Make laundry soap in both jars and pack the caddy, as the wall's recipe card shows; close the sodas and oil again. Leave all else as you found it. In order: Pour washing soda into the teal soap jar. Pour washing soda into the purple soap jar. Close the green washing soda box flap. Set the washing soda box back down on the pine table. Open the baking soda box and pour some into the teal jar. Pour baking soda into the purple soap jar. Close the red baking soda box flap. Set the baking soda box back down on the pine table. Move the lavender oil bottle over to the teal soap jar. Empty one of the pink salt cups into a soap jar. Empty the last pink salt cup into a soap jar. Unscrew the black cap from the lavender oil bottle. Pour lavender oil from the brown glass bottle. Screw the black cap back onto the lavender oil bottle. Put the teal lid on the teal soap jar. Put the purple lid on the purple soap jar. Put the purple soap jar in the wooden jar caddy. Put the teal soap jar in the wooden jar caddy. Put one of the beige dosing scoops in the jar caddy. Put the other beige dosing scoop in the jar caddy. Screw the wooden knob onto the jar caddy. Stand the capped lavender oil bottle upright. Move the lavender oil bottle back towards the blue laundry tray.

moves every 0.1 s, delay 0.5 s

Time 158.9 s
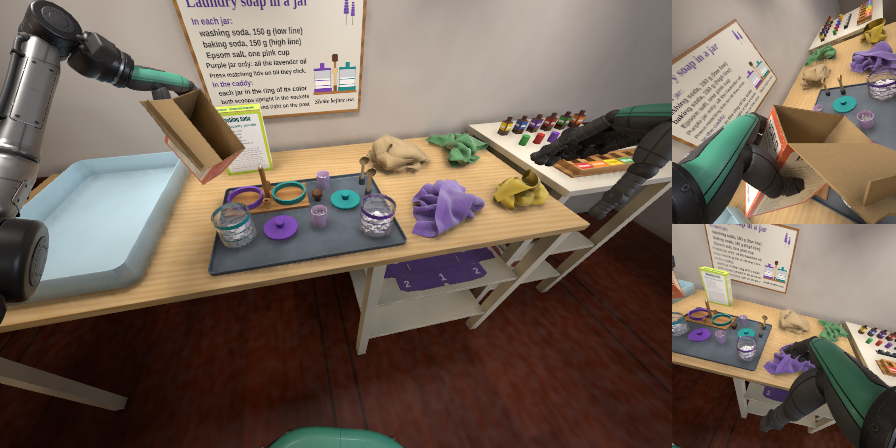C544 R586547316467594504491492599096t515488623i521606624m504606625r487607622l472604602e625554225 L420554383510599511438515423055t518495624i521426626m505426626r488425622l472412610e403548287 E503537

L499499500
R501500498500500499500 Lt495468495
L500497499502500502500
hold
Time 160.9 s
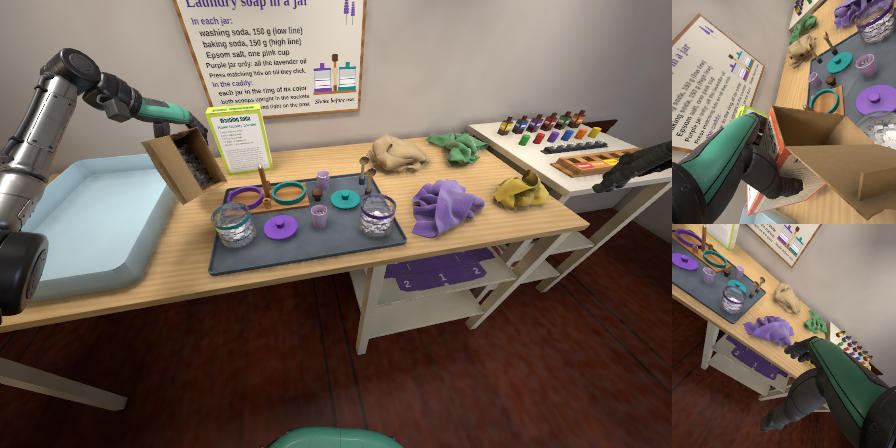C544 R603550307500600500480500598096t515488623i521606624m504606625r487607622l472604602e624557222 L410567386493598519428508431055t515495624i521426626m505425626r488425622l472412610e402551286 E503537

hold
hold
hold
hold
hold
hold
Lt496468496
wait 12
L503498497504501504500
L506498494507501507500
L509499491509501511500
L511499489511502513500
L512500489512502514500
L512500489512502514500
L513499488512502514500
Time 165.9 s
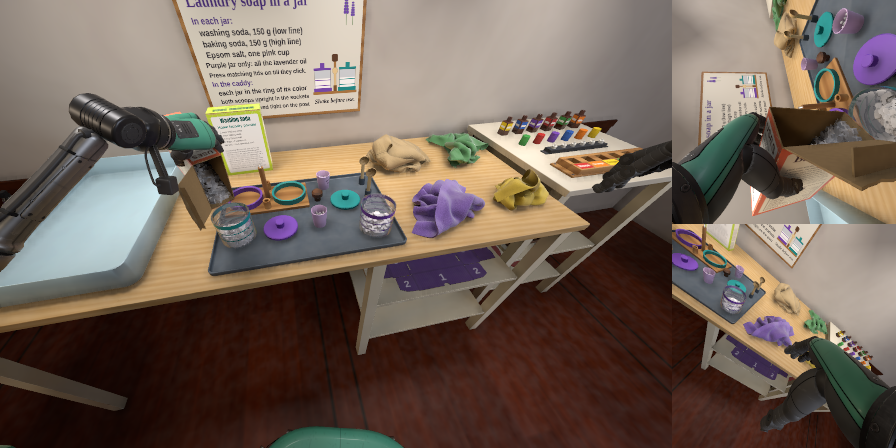C544 R603550307500600500480500598096t515488623i521606624m504606625r487607622l472604602e624557222 L421565376454568557423502436055t515495624i522425626m505425625r488425622l472412610e388563265 E503537

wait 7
L501497497502501503500
L502497496502502504500
L503497495502501505500
L503497496502501505500t493468495r501504499
hold
L501497498
hold
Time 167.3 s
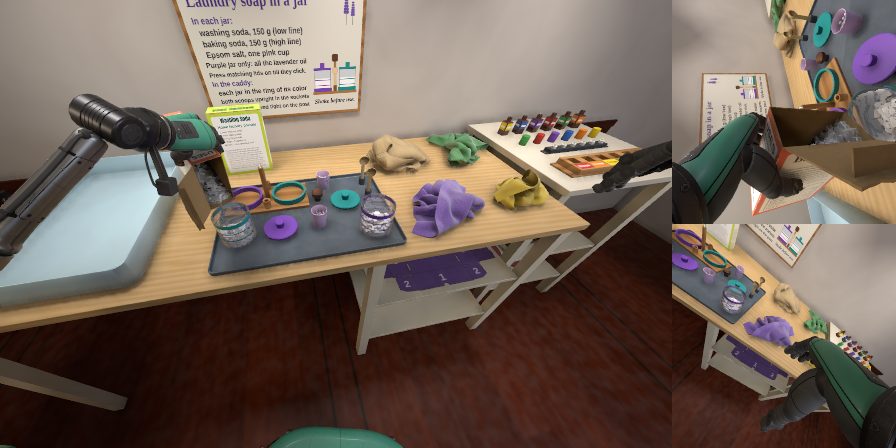C544 R603550307500600500480500598096t515488623i521606624m504606625r487607622l472604602e624557222 L421565375454567558422501437055t515495624i522425626m505425625r488425622l472412610e388563264 E503537

hold
hold
hold
hold
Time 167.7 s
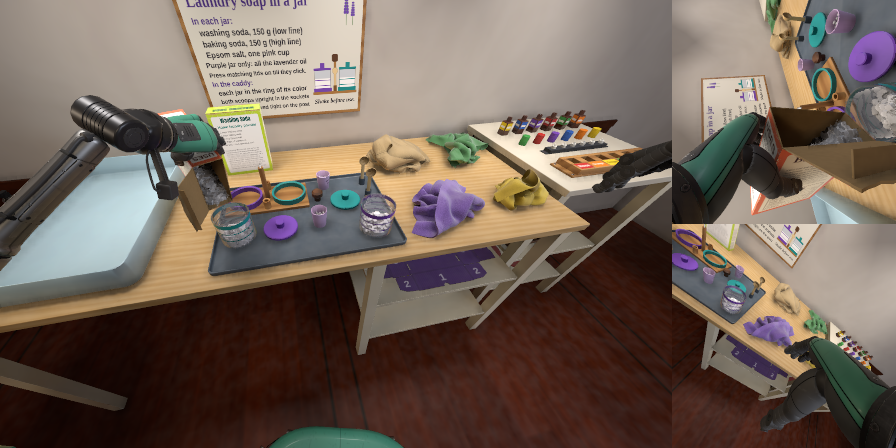C544 R603550307500600500480500598096t515488623i521606624m504606625r487607622l472604602e624557222 L422564374452565559422499438055t515495624i522425626m505425625r488425622l472412610e388563264 E503537

hold
hold
hold
hold
hold
hold
hold
Lt495469496
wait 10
L498497502
L492497508
L496498504
L511498488
L514497485
L496496503
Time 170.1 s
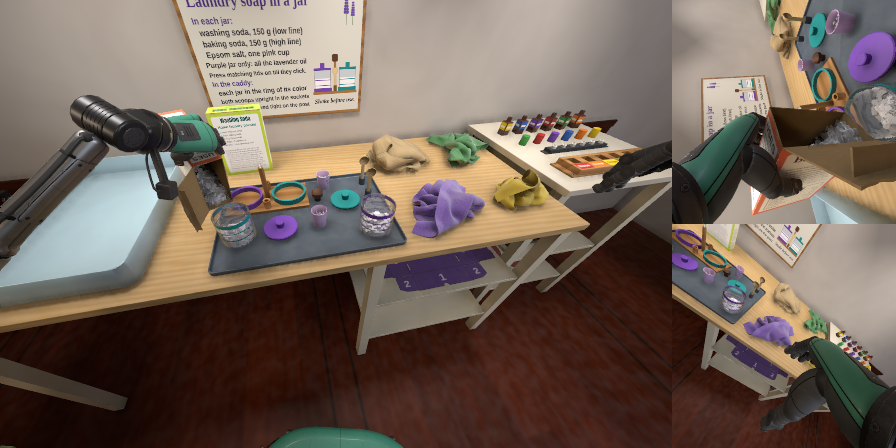C544 R603550307500600500480500598096t515488623i521606624m504606625r487607622l472604602e624557222 L421564375452565559422499438055t515495624i522425626m505425625r488425622l472412610e388563264 E503537

L489497511
R500500501 L505498495
L512499487
L496497503
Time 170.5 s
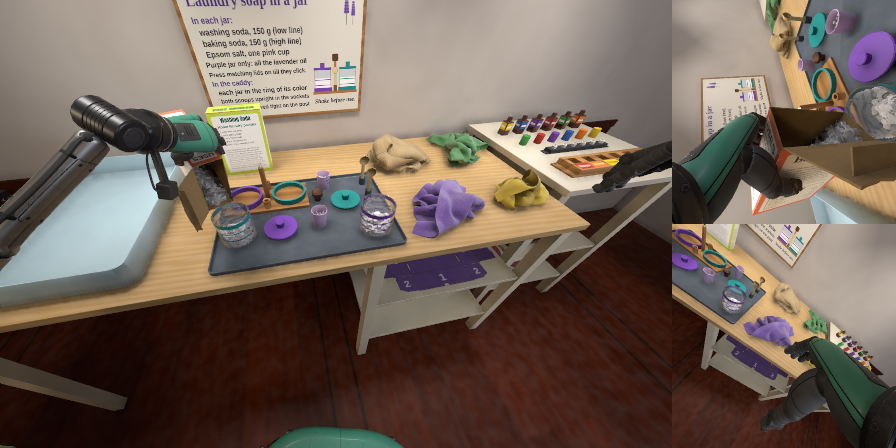C545 R603550307500600500480500598096t515488623i521606624m504606625r487607622l472604602e624557222 L423565373452565559422499438055t515495624i522425626m505425625r488425622l472412610e387563264 E503537

L489496510
L505498494t497469496m499510497
L515499485
L504497495
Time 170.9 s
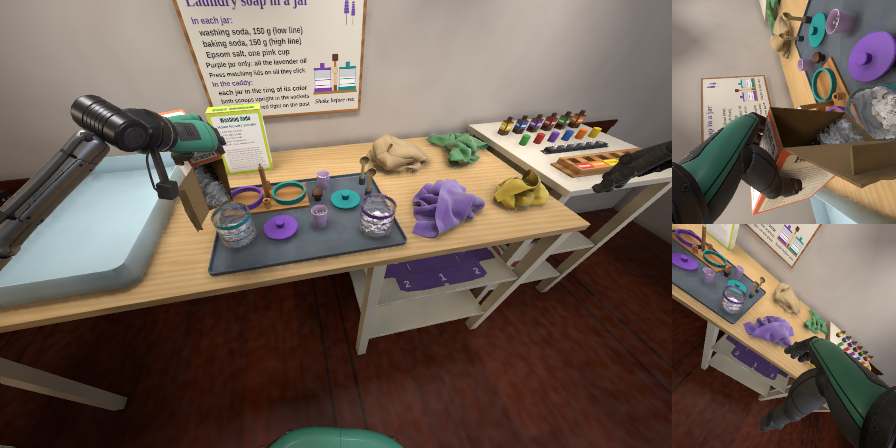C545 R603550307500600500480500598096t515488623i521606624m504606625r487607622l472604602e624557222 L423565373452565559422499438055t514495624i522425626m505425625r488425622l472412610e388563263 E503537

L494496505
L495497505
hold
L500498499
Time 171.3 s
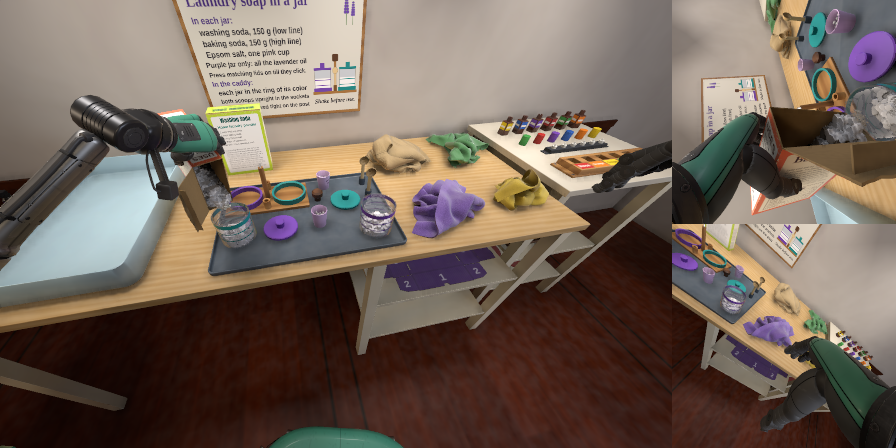C545 R603550307500600500480500598096t515488623i521606624m504606625r487607622l472604602e624557222 L424565373452565559422499438055t515495624i522425626m505425625r488425622l472412610e388563263 E503537

hold
hold
hold
hold
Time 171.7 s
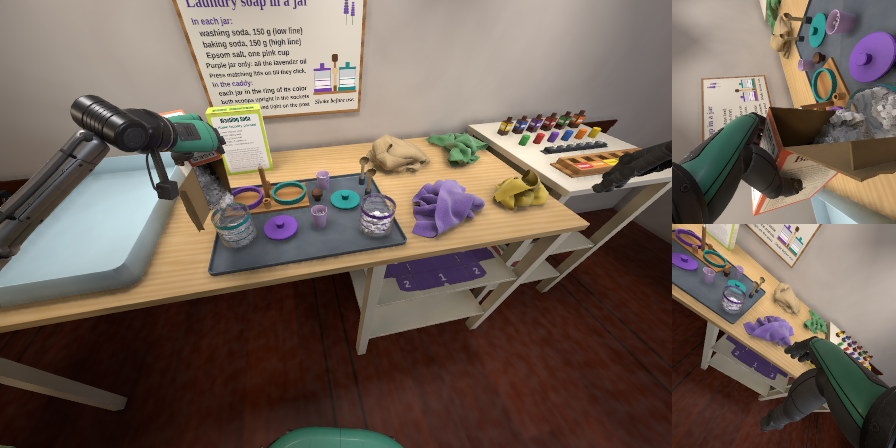C545 R603550307500600500480500598096t515488623i521606624m504606625r487607622l472604602e624557222 L422564375452565559422499438055t515495624i522425626m504425625r488425622l472412610e388563264 E503537

hold
hold
hold
hold
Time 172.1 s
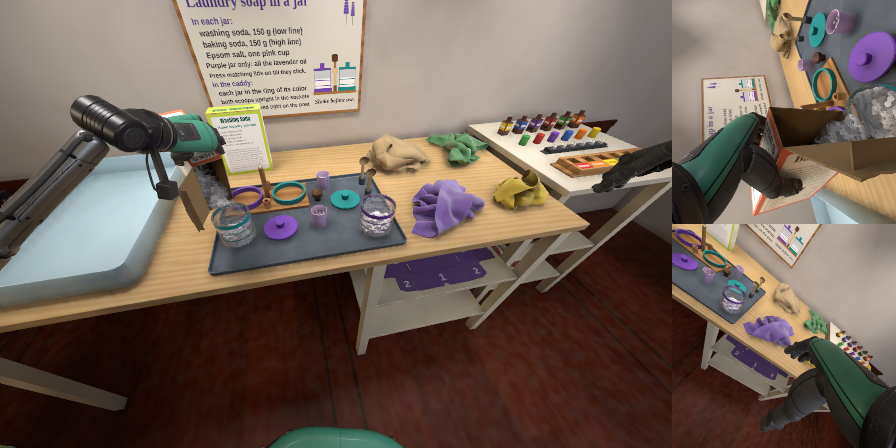C544 R603550307500600500480500598096t515488623i521606624m504606625r487607622l472604602e624557223 L422564375452565559422499438055t515495624i522425626m504425625r488425622l472412610e388563264 E503537

hold
hold
L500497500
L495497505
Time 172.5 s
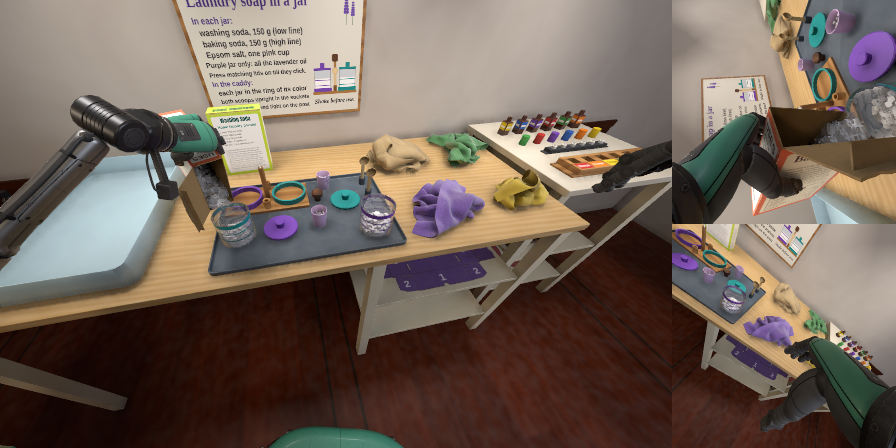C544 R603550307500600500480500598096t515488623i521606624m504606625r487607622l472604602e624557222 L422564375452565559422499438055t515495624i522425626m504425625r488425622l472412610e388563264 E503537

L491498509
L503498496
L517497481
L507497491
L487497511
L493498505
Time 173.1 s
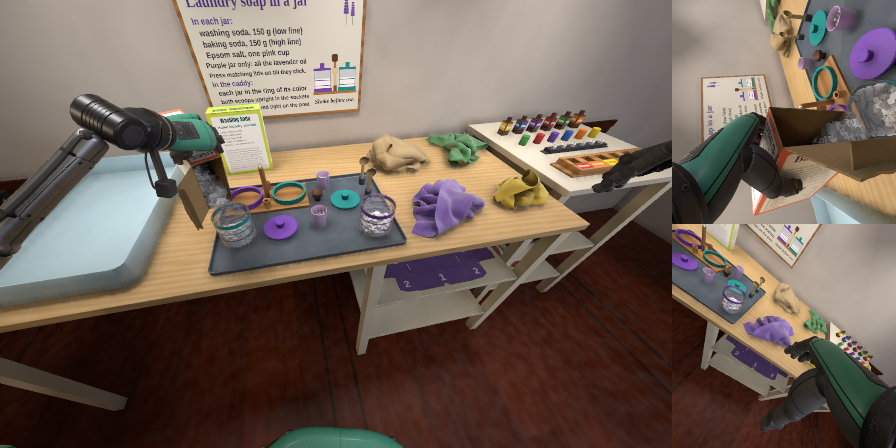C544 R603550307500600500480500598096t515488623i521606624m504606625r487607622l472604602e624557223 L419564377452565559422499438055t515495624i522425626m504425625r488425622l472412610e388563265 E503537

L512499486
L507498493
L488495511
L494497504
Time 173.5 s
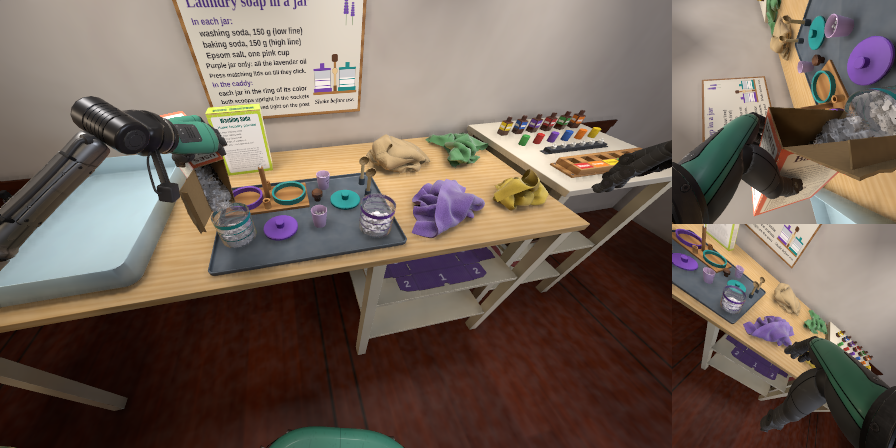C544 R603550307500600500480500598096t515488623i521606624m504606625r487607622l472604602e624557223 L420564376452565559422499438055t515495624i522425626m504425625r488425622l472412610e387563265 E503537

L513499485
L512498487
L497496501
L492497506
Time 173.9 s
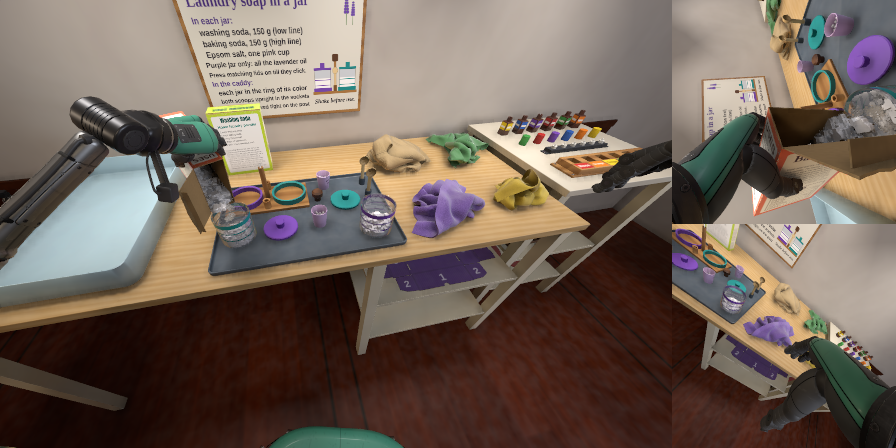C544 R603550307500600500480500598096t515488623i521606624m504606625r487607622l472604602e624557223 L420564376452565559422499438055t515495624i522425626m504425625r488425622l472412610e387562265 E503537

L496499503
hold
hold
L500497498t496468496m501510497r499503500
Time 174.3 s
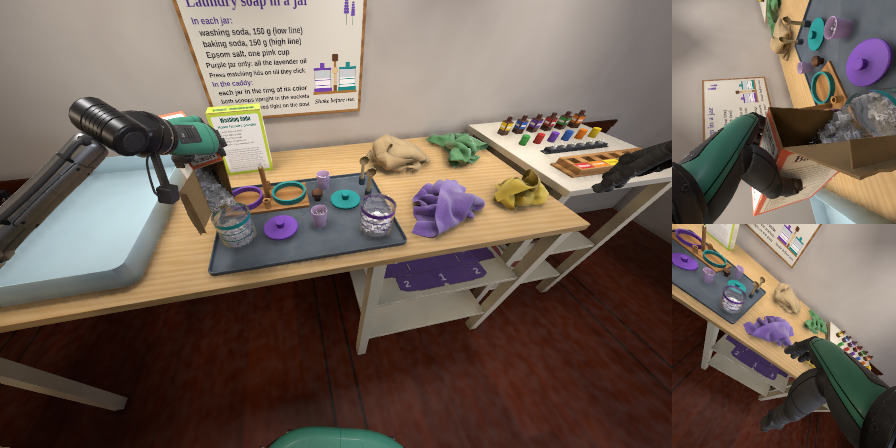C544 R603550307500600500480500598096t515488623i521606624m504606625r487607622l472604602e624557223 L422564373452564559422499438055t515495624i522425626m504425625r488425622l472412610e387563264 E503537

hold
hold
hold
L500498498r500504499
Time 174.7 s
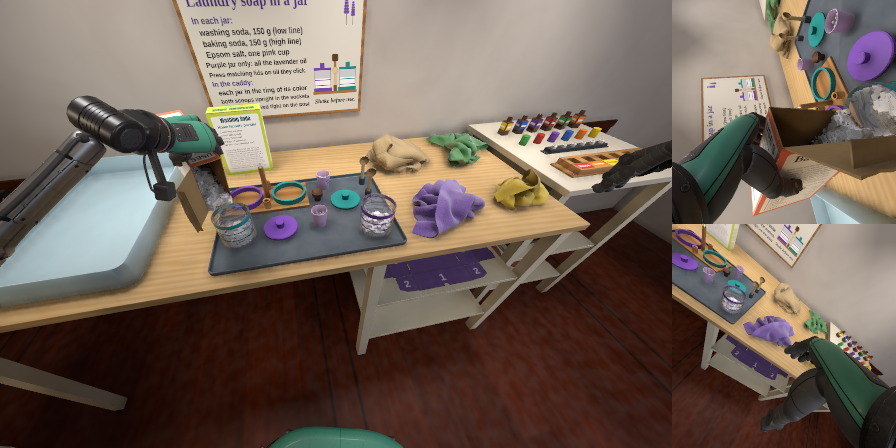C545 R603550307500600500480500598096t515488623i521606624m504606625r487607622l472604602e624557222 L421564374452565559422499438055t515495624i522425626m504425625r488425622l472412610e387562263 E503537

hold
hold
hold
hold
